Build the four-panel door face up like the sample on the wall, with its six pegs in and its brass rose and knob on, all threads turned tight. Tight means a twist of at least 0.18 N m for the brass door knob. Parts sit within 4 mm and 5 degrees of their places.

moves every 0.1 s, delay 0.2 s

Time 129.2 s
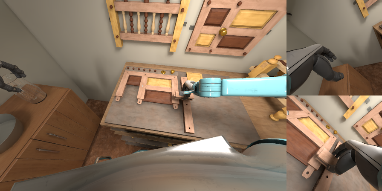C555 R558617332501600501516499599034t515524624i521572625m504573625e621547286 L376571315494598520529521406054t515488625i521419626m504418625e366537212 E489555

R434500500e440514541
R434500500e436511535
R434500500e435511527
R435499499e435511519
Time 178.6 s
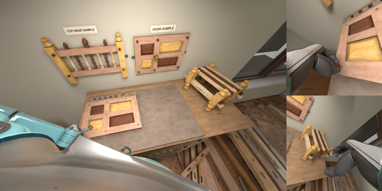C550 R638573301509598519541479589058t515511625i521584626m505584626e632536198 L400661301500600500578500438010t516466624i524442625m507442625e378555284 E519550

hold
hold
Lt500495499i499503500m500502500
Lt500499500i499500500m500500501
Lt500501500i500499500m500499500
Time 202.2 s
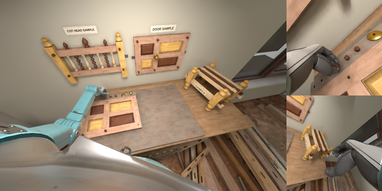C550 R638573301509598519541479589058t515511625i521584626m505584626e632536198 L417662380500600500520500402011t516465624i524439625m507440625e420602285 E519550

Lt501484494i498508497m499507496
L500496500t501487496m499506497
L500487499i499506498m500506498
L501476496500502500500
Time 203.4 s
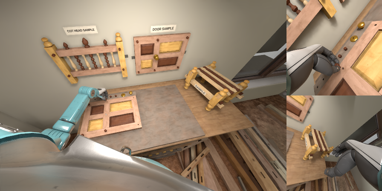C550 R638572301509598519541479589058t515511625i521584626m505584626e632536198 L423655369499600501494501400008t515464624i524441625m506441625e411603274 E519550

Li499502499
Lt500495498m500502499
L500502501499501500500m500502499
L501505500t500496498
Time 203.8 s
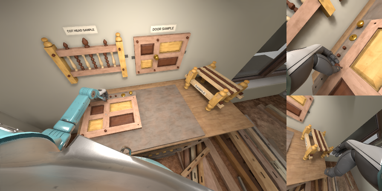C550 R638573301509598519541479589058t515511625i521584626m505584626e632536198 L423656369500600501494501400009t516464624i524441625m506441625e411603274 E519550

L501506500t500494498m500503499
L501507500500500499500t501491497i499505498m500504498
L500505500t501488497m500505498
Lt501488496i499506498
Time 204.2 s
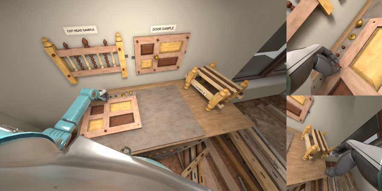C550 R638573301509598519541479589058t515511625i521584626m505584626e632536198 L423658369500600500493500400009t515464623i524441625m506441625e412603274 E519550

Lt501488496m500506498
L500500500
Lt501490497
L500502500t501491497i499505498
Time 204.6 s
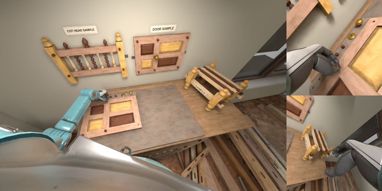C550 R638573301509598519541479589058t515511625i521584626m505584626e632536198 L423659369500600500493500400008t516463623i524441625m507440625e412603274 E519550

L500505500t501492498i499505499m499505498
L500506500i499504499
L500507500t500492498m500504498
L500505500t500493498i499503499
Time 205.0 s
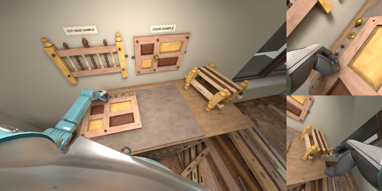C550 R638573301509598519541479589058t515511625i521584626m505584626e632536198 L423661369500600500493500400008t516464624i524441625m506441625e412604274 E519550

L500503500t500494498m500503499
Lt500495498i499502499m500502499
Lt500496498
Lt500496499
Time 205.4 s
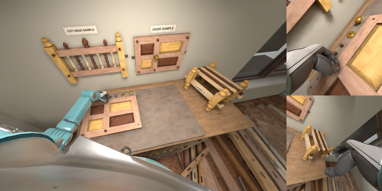C550 R638573301509598519541479589058t515511625i521584626m505584626e632536198 L423662369500600500493500400008t516464624i524441625m506441625e413604275 E519550

Lt500498500i500501500m500501500
L500500500t500499500i500500501m500500501
Lt500501500i500499500m500499500
Lt500501500i500498500m500498500
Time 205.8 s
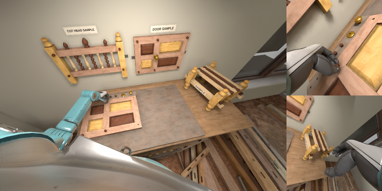C550 R638573301509598519541479589058t515511625i521584626m505584626e632536198 L423662369500600500493500400010t515465624i523441625m506441625e413604274 E519550

Lt500502500i500498500m500497500
Lt500503500i500497500m500497500
Lt500506500i500494500m500494500
Lt500506500
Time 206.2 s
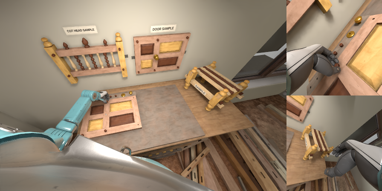C550 R638573301509598519541479589058t515511625i521584626m505584626e632536198 L423662369500600500493500400014t515467624i524439625m506438625e413604274 E519550

hold
Li500498500
hold
L500499501
L500494501
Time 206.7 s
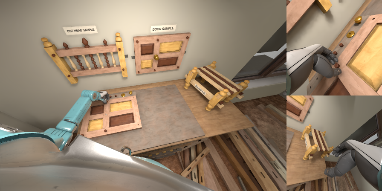C550 R638573301509598519541479589058t515511625i521584626m505584626e632536198 L423662369500600500493500400025t515473624i524433625m506433625e413604274 E519550

L500484500
L503480509500494500500
L509482526500485500500
L512492534500481500500
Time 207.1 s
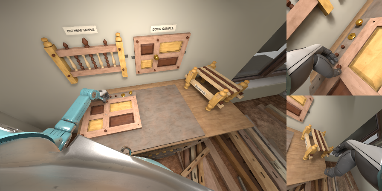C550 R638573301509598519541479589058t515511625i521584626m505584626e632536198 L423658370500600500494500400026t515473624i524433625m506433625e412603274 E519550

L511507529500484500500
L507517517500490500500
L503519507
L501515501
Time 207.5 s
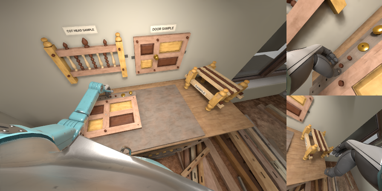C550 R638573301509598519541479589058t515511625i521584626m505584626e632536198 L428657382501600500518500402026t515473624i524433625m506433625e422603285 E519550

hold
hold
L500500500
hold
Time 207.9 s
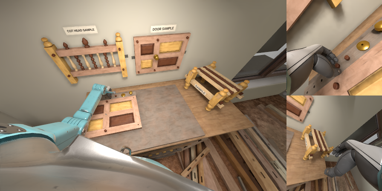C550 R638573301509598519541479589058t515511625i521584626m505584626e632536198 L428662383501600500519500402026t515473624i524433625m506433625e426603287 E519550

Lt500495500i500504500m500505500
hold
Li500504500
Lt500496500i500505500m500505500
Lt500496500
Lt500497499i500502499m500502499
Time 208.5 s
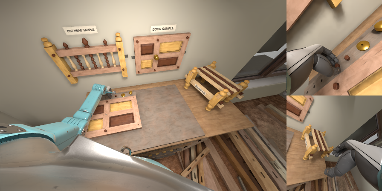C550 R638573301509598519541479589058t515511625i521584626m505584626e632536198 L428662383501600500519500402017t515469624i524436625m506437625e426603287 E519550

Lt500499500i500502500m500501500
Lt500496499i500503499m500502499
Lt501489497i499506499m500506498
Lt502483494i499508497m499508496
